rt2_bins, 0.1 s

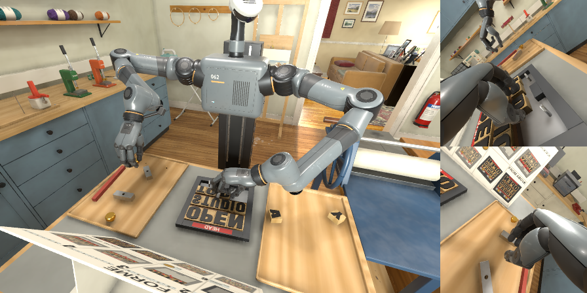R 505 -231 113, 0 0 -100, 100 9 0, 18, tips 17 30 123, 25 64 125, 6 64 125, -13 40 67. L 478 89 40, 3 -32 -95, -7 94 -32, 41, tips 17 -18 124, 26 -76 125, 6 -76 124, -13 -40 66. Base. Camera 945 200 538, -80 -23 -55, -29 96 2

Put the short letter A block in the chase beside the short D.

0 128 128 128 128 128 128 208 128 128 128 128 128 128 128 128 128 128 128 128 129 123 128 126 129 128 147 128 128 128 128 128 128 128 128 128 128 128 128 128 128 128
